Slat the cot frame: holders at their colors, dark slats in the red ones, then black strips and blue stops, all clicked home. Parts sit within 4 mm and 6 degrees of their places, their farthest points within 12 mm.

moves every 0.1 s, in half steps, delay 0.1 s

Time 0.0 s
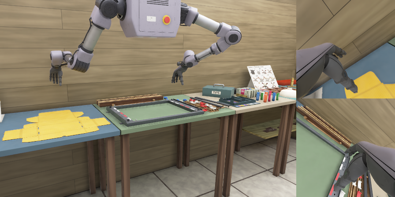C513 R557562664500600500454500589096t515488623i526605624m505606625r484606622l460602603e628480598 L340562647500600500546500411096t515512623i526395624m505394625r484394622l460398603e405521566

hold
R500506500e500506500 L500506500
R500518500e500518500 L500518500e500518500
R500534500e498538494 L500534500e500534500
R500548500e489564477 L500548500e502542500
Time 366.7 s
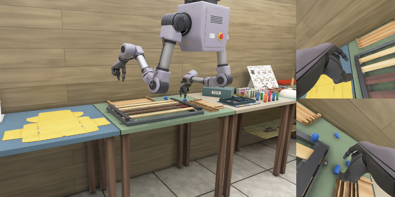C513 R577600717499600503473497596030t515516624i523577625m505543574r489540566l473538559e629551625 L454550621500600500568500427026t515482624i523425625m505457574r489460566l473462559e516551558

hold
hold
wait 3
R500508500
R500516500498500500500
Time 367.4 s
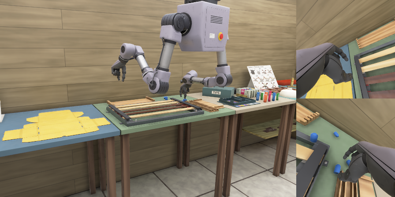C513 R577601717499600502475498597030t515516624i523577625m505543574r489540566l473538559e629551625 L454550621500600500568500427026t515482624i523425625m505457574r489460566l473462559e516551558

R500528500498500498500
R500534502
R500534500
R500530500
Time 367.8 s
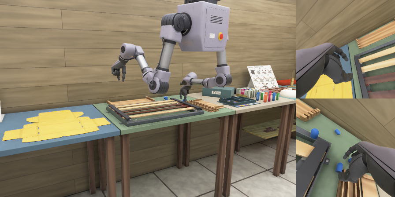C513 R577605717500600501475499597030t515516624i523577625m505543574r489540566l473538559e629551625 L454550621500600500568500427026t515482624i523425625m505457574r489460566l473462559e516551558

R500522500
R500514500
hold
hold
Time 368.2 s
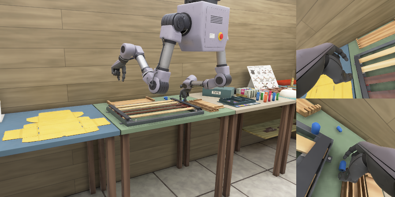C513 R577611717500600501475499597030t515516624i523577625m505543574r489540566l473538559e628552626 L454550621500600500568500427026t515482624i523425625m505457574r489460566l473462559e516551558

hold
Rt500504500i500497500
Rt500505500i500495500
Rt500505500
Rt500504500i500496500
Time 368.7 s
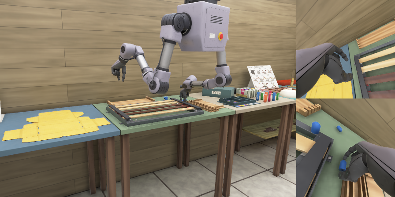C513 R577611717500600501475499597024t515519624i523574625m505543574r489540566l473538559e628552626 L454550621500600500568500427026t515482624i523425625m505457574r489460566l473462559e516551558

Rt500503500i500496500
Rt500503500i500496500
Rt500503500i500496500
Rt500504500i500496500
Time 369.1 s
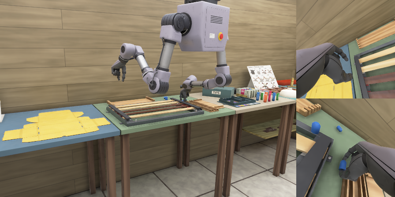C513 R577611717500600501475499597018t515523624i522569625m505543574r489540566l473538559e628552626 L454550621500600500568500427026t515482624i523425625m505457574r489460566l473462559e516551558

Ri500496500
Rt500499500i500500501
Rt500505499i499495499m500500499r500500499
Rt501511497i499489496m500500497r500500497l500500497
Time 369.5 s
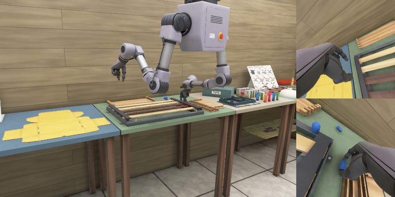C513 R577611717500600501475499597016t515524624i522568626m505543574r489540566l473538559e628552626 L454550621500600500568500427026t515482624i523425625m505457574r489460566l473462559e516551558

Rt501516496i499485495
Rm500500497r500500497
R500496500i499486496m500500497r500500497l500500498
R500490500t503515497m500500497l500500498
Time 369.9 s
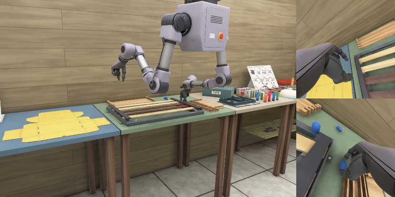C513 R577611717500600501475499597013t513526624i522566625m505544571r489540563l473538557e628552626 L454550621500600500568500427026t515482624i523425625m505457574r489460566l473462559e516551558

R500478500m500500497r500500497l500500498
R500466500m500500497l500500498
R500462502t504514496i499485495m500500497r500501497l500501498
R500472500
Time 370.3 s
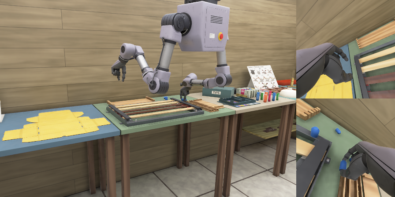C513 R577606717500600501475498597013t514527624i522566625m505544567r489540559l473538554e629551625 L454550621500600501568500427026t515482624i523425625m505457574r489460566l473462559e516551558

R500484500m500500497r500501498l500501498
hold
Rm500501498r500501498l500501499
hold
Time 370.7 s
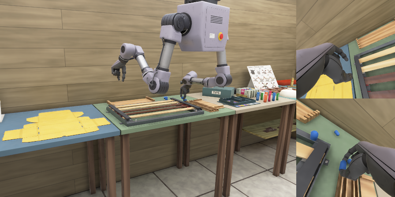C513 R577603717500600501475499597013t515527624i522566625m505544564r488541557l473539552e629551625 L454550621500600500568500427026t515482624i523425625m505457574r489460566l473462559e516551558

R500498500
R498498502500504500500
R496500506500510500500
R493500514500520500500
R489500519500530500500
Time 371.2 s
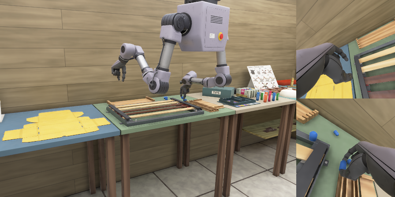C513 R576602717500600501478499598013t515527624i522566625m505545563r488542556l472539552e628552625 L454550621500600500568500427026t515482624i523425625m505457574r489460566l473462559e516551558

R487500523500536500500
R485500525500538500500
R487500525500540498500
R485500525500540498500
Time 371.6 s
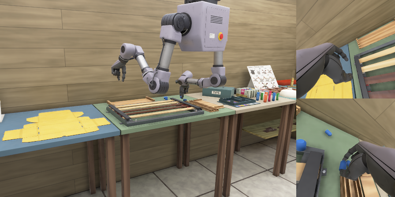C513 R574602722500600501503499600013t515527624i522566625m505545563r488542556l472540552e619553629 L454550621500600500568500427026t515482624i523425625m505457574r489460566l473462559e516551558

R485498525500540500500
R485498525500540500500
R487500525500540498500
R485500525500540498500
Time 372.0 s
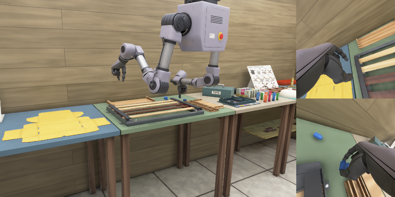C513 R571602727500600501531499595013t515527624i522566625m505545563r488542556l472540552e609553635 L454550621500600501568500427026t515482624i523425625m505457574r489460566l473462559e516551558

R487498525500538500500
R487498525500540500500
R487500525500540500500
R485500525500538498500
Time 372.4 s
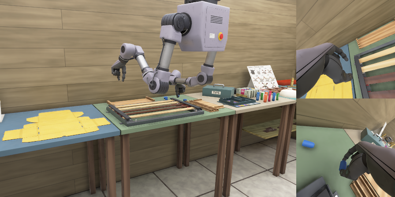C513 R568602733501600501557499582013t515527624i522566625m505545563r488542556l472540552e600552644 L454550621500600501568500427026t515482624i523425625m505457574r489460566l473462559e516551558

R487500525500538498500
R487500527500540500500
R487510525500536500500
R487522523500532500500
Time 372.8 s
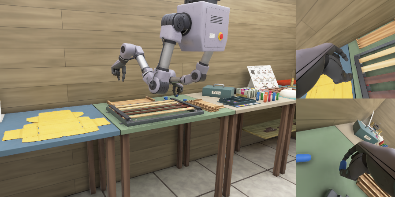C513 R565602738501600501578498562013t515527624i522566625m505545563r488542556l472540552e591548655 L454550621500600501568501427026t515482624i523425625m505457574r489460566l473462559e516551558

R489532517500522500500
R493536510
R498530502500502500500
R500520500
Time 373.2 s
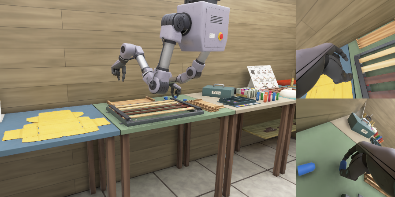C513 R563607742502600501588498548013t515527624i522566625m505545563r488542556l472540552e585543663 L454550621500600501568501427026t515482624i523425625m505457574r489460566l473462559e516551558

R500508502
hold
hold
hold
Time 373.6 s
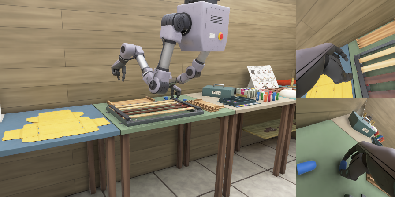C513 R563611742502600501588498548013t515527624i522566625m505545563r488542556l472540552e585543664 L454550621500600500568500427026t515482624i523425625m505457574r489460566l473462559e516551558

Rt503511498i499489497r500501500l500501499
Rt501504499i500496499r500501500l500500499
Rt500499500i500501500r500499500l500499500
Rr500499500l500499501
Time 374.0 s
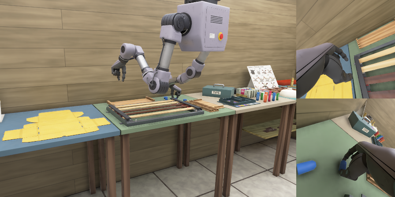C513 R563611742502600501588498548015t515525624i522567626m505545563r488543556l472540551e585543664 L454550621500600500568500427026t515482624i523425625m505457574r489460566l473462559e516551558

Rt500499500i500501500
hold
Rt500497500i500503500
Rt500493500i501506500m500499503r500499503l500500502
Rt500491500i501509500m500500506r500499505l500499505
Rm500500506r500500507
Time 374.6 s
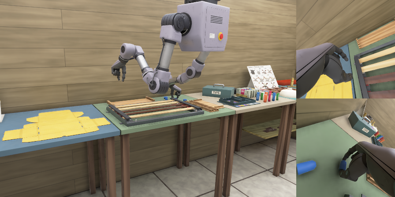C513 R563611742502600501588498548021t515522624i523571626m505544564r488542556l473539552e585543664 L454550621500600500568500427026t515482624i523425625m505457574r489460566l473462559e516551558

Rm500500506r500499506l500499504
Rm500499505r500499505l500499503
Rm500500504
Rr500500502
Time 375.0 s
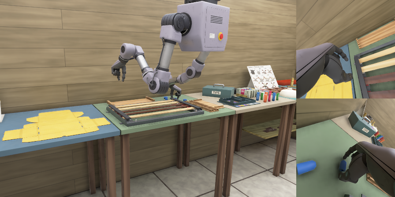C513 R563611742502600501588498548030t515515624i523578626m505544572r489540564l473538558e585543664 L454550621500600500568500427026t515482624i523425625m505457574r489460566l473462559e516551558

Rm500500501l500500501
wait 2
R500490500t501504500i500497500
R500478500500498502500t501505500i500495500
R502474500500488508500
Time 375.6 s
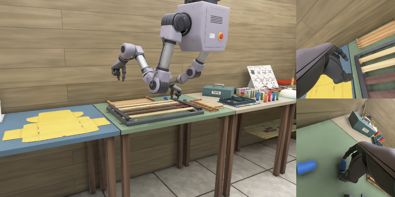C513 R563610742502600501588498548030t515516624i523577626m505543574r489540566l473537560e585543664 L454550621500600500568500427026t515482624i523425625m505457574r489460566l473462559e516551558

R504478502501478514500t500504500i500495500
R508486502503470518500
R508490502503468522500t500503500
R508496502503468522500t500503500i500496499
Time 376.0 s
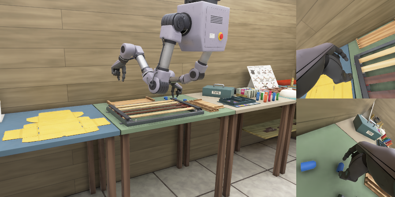C513 R563606742492600501580505560021t515521624i523571626m505543574r489540566l473537560e592547659 L454550621500600500568500427026t515482624i523425625m505457574r489460566l473462559e516551558

R506498504503468522500t500499500i500499500
R506498504503468522500t499500500i500499500
R506498504501468522500t500506499i499494499m500500499r500500499l500500499
R506498504501468522500t500501500i500501500m500500501r500499500l500501500
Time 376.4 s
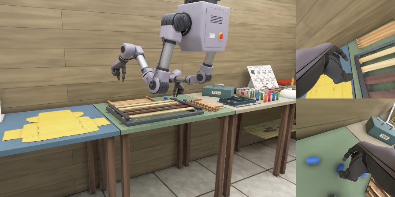C513 R564605743476597499562516577019t515522624i522569625m505543574r489540566l473537560e604551654 L454550621500600501568500427026t515482624i523425625m505457574r489460566l473462559e516551558

R506500504503468522500m500500501r500500501l500501500
R508500504503468522500r500500501l500500501
R508500504503468524500
R506500506503468522500
